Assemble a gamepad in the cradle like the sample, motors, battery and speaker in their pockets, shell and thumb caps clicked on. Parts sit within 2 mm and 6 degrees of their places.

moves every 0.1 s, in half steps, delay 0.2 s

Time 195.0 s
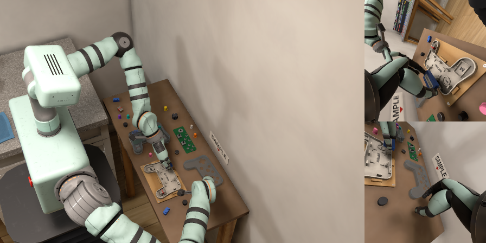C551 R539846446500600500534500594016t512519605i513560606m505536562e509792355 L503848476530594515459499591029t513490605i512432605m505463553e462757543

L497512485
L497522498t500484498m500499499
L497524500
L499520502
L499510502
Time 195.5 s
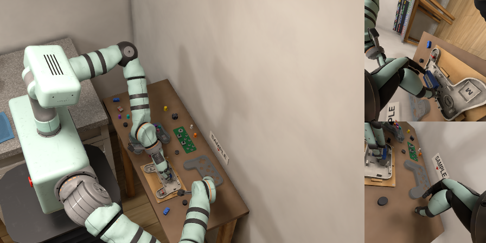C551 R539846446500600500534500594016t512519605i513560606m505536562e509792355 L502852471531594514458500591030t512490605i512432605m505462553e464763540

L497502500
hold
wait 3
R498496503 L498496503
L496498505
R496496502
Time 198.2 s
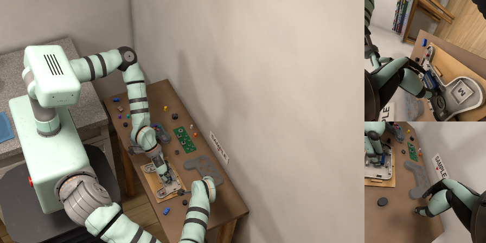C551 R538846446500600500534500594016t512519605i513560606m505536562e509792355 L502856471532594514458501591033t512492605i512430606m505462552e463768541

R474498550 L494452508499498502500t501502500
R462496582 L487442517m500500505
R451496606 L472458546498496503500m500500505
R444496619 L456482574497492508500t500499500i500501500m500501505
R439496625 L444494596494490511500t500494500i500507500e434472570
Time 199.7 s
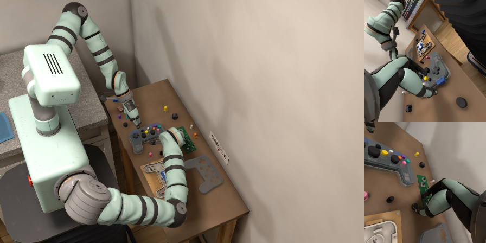C551 R513852502500600500534500594016t512519605i513560606m505536562e508808406 L466844532509599506439501580025t513488605i512437606m505464562e412740571

L441510596494490511500m500500501e448510505
L456518570497494508500e466516504
L474520540499496504500e486522505
L489516517500498503500e492516504
L498506503e500512503
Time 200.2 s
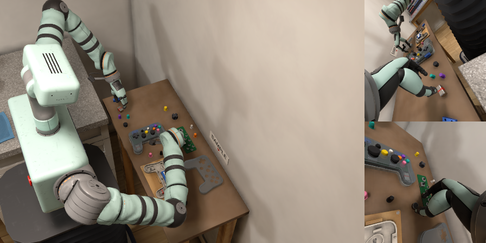C551 R513852502500600500534500594016t512519605i513560606m505536562e508807406 L452847555502600500433501575023t513485605i513437605m505464563e400741572

L500502497502500501500e502506501
hold
hold
hold
hold
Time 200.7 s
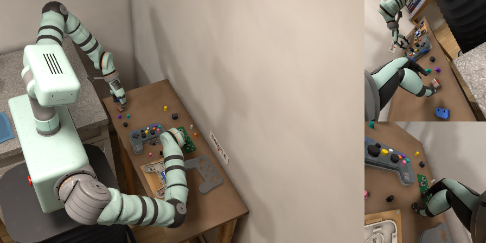C551 R513852502500600500534500594016t512519605i513560606m505536562e508808406 L450850558500600500433500574022t513485605i513436605m505464563e399744573

hold
R499498494 L499496494
L500496493
R501498496
hold
hold
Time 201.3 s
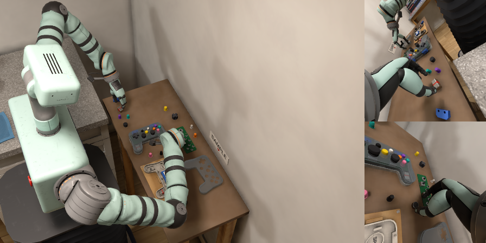C551 R513852501500600500534500594016t512519605i513560606m505536562e508808405 L451850557500600500433500574022t513485605i513436605m505464563e399744573

R500510497
R500524497t501504500i500496500
R497526498t501506500i500494500
R497520498t500506500i500494500
R498512499t500505500i500494500
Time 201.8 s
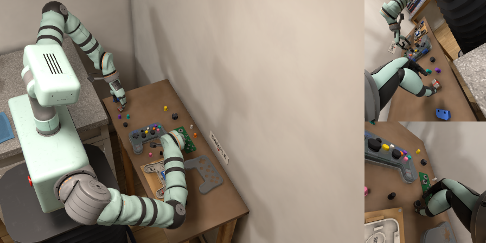C551 R513856501500600499534500594014t513521605i513558606m505536562e507809405 L451850557500600500433500574022t513485605i513436605m505464563e399744573

R500504497t500502499i500497499
Rt500506498i500493498m500500499
R500496497t500508498i501492498m500500497
R498484496i501493498
R493470492i501493498m500500497
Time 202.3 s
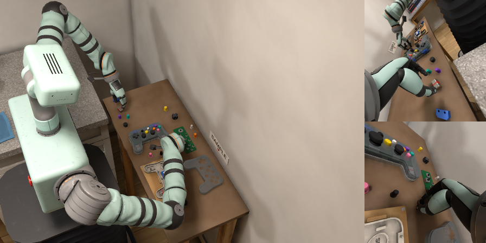C551 R513859501500600500534500594006t513526604i513552605m505536561e506810405 L451850557500600500433500574022t513485605i513436605m505464563e399744573

R481462475t501507498m500500497
R467462454
R452476435
R442490425m500500497
R450500437
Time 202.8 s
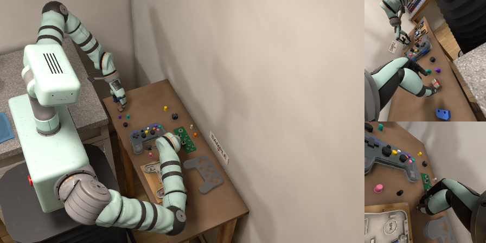C551 R506851492501600500535500594006t513526604i513552605m506536557e507810397 L451850557500600500433500574022t513485605i513436605m505464563e399744573

R467508457
R484514478
R496516492m500501499
R500510497
hold
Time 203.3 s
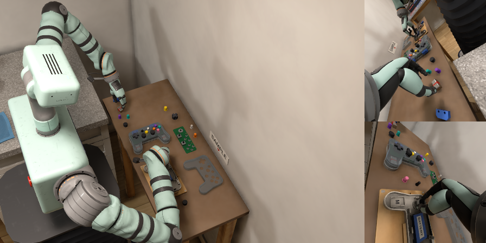C551 R499854483500600500534500594006t513526604i513552605m506537554e504814388 L451850557500600500433500574022t513485605i513436605m505464563e399744573

R498498496
hold
hold
R498500499501500498500 L498506499500502500500
R497504500500500497500 L498516499500504500500
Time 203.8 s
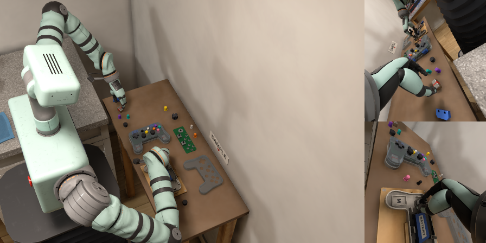C551 R499854482500600500534500594006t513526604i513552605m506537554e504814387 L451850557500600500433500574022t513485605i513436605m505464563e399744573

R498506499e502498504 L498520499e502524504
R498506499 L498522499e496528505
R498504499 L498518499e495524504
L500510497
hold
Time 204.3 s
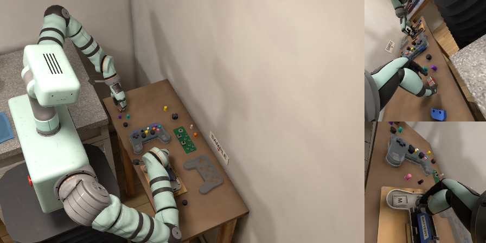C551 R499856483502600499534500594006t513526604i513552605m506537554e504815388 L450856558500600500434500575022t513485605i513436605m505464563e399750574

L500498497
hold
hold
Rt500505499i501495499 Lt500496500i500503500
R500496497t500502500i500498500 L500498500500502500500t500494500i500506500
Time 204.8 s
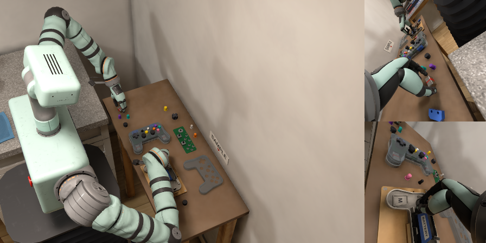C551 R499856483501600499534500594006t513526604i513552605m506537554e504815388 L451857557500600500434500575022t513485605i513436605m505464563e399751574

Rt500499500i500501500
R500496497t500499500i500501500 L500498497t500495500i500506500
Rt500498500i500502500 Li500503500
R498492499t500498500i500502500 L500494497t500495499i500506499m500500499
R498482499t500496500i500503500 L500484497t500490497i501510497m500500497
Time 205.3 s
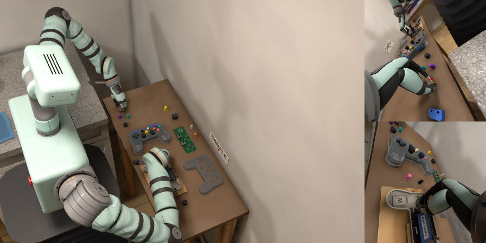C551 R499856483501600499534500594009t513524605i513554606m506537554e504815388 L451857558500600500435500576013t513479605i513443606m505464563e400751574

R500470500501498498500t500497500i500503500m500499504 L498470496t501486496i502514496e481486498
R507464510500490500500m500500505 L500450490m500500497e468478496
R516462528500480500500m500500505 L506440479500498500500t501486496i502514496m500500497e472472494
R531476552500464500500m500500502 L521456453500494500500e491478495
R542490573500450503500t500499500i500501500m500500502 L536478424500490500500m500500497e526490500
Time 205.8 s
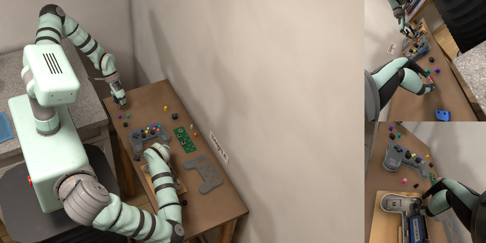C551 R500849486502600500527500596014t512521605i513558606m506537558e508810391 L451848556500600500434500575011t513477604i513444605m505464559e394746573

R551496585500442503500t500493500i500507500 L547492400500486500500
R555496590502438501500t500488500i500512500m500500502 L552496386500480500500
R551498585502442501500t500483500i500516500m500500503 L554496380498470499500m500500498
R542498573503452500500t500485500i500514500 L553494379498458499500
R526504548503466500500 L553496379500448500500e624524467
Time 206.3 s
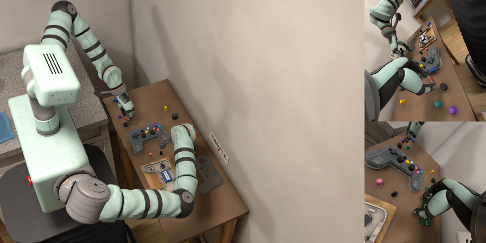C551 R514849509500600499475501597030t512510605i513569606m506537561e513796415 L464845529500600500422500563011t513477604i512444605m505464555e415742571

R513510525501480498500i500504499 L551498381500438500500m500499498
R504510511501490498500 L550500379500426500500
R500506500 L551502381501418498500
R498504496 L549510387501414498500e618606399
L544518397501420498500e599596384
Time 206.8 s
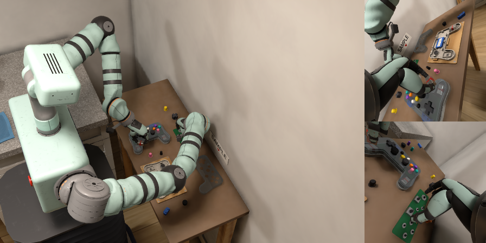C551 R518851517500600500458500591045t512500605i513578605m506537563e507794429 L479846497500600500400499505011t513477604i512444605m506463553e449757557

L531522423500440497500e565574406
L517524452498462499500
L506518479498482499500e509536472
L500508493e495526496
Le492514507
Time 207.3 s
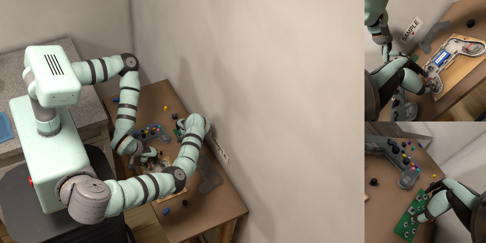C551 R518852516500600500458500591045t512500605i513578605m506537563e507795429 L487851480500600500409500459011t513477604i512444605m506463553e464772537

hold
R500496497
hold
L498498499
R498504499 L498500499501500498500e496510502
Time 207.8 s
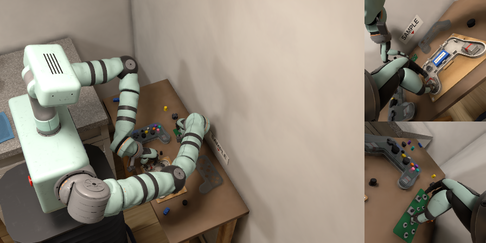C551 R518852517500600500458500591045t512500605i513578605m506537563e507794429 L487852480500600500409500459011t513477604i512444605m506463553e464776537

R498514499 L498502499e492520504
R497520498 L496506499e489524504
R497522498 L497508500e489522504
R497516498 L498506499e493516502
R498510499 L498504499e496510499
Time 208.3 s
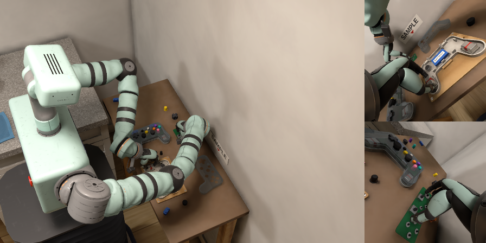C551 R518855517500600500458500591045t512500605i513578605m506537563e505795430 L487854480501600500409501459011t513477604i512444605m506463553e462779538

hold
R498498496
hold
hold
R498496499t500502500i500496500 L498496499502500501500t501490497i502511497
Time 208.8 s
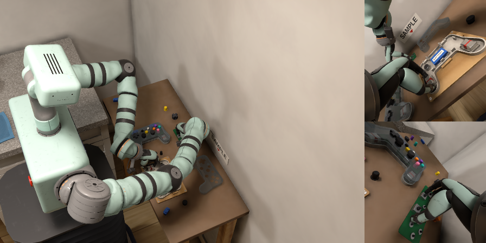C551 R518858516500600500458500591045t512500605i513578605m506537563e504797431 L487855480501600500409501459011t513477604i512444605m506463553e461782538

R499498502t500507500i500494500 Lt500497499i500504499
Rt500509500i500494500 Lt500501500i500499500
Rt500503500i500494500 Lt500501500i500498500
Rt500502500 L498496499t500501500i500498500
Rt500503500i500494500 L500492497t500502500i500498500
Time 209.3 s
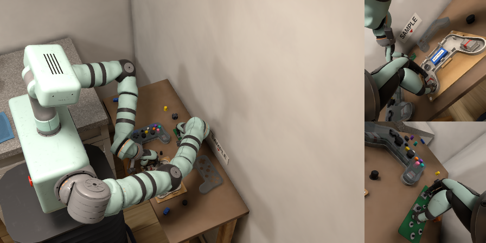C551 R518858517500600500458500591036t512506605i513573605m506537563e503796432 L487855480500600501409501459014t513479604i512443605m506463553e461781538

Rt501514499i501486499m500500497 L498482496t500504500i500496500
Rt502523497i502477497 L498470499i500497500
Rt502524497i502476496 L500458507500504500500m500501504
Rt502526496i503474495m500500497 L503452520500510500500m500501506
L509466547500522500500m500501506
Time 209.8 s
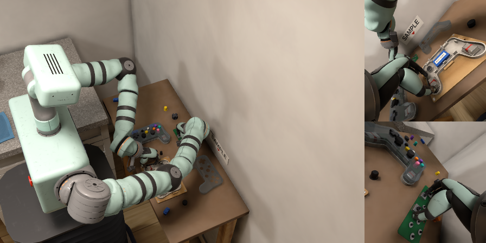C551 R518858517500600500458500591033t513507605i513570605m506537560e503796432 L487849481500600501408501460020t512483604i512438605m506463554e462777540

Ri502475495m500500497 L519486577500536500500t500502500i500498500m500500505e441448583
Rt501525496m500500497 L524496604500546500500m500500504e419438592
L527496619500554500500t500501500e406432586
Rt501523497i502477496m500500498 L529498623499558502500e410428567
R498494496t501521497i502479497m500500498 L529498623499560502500e430428542
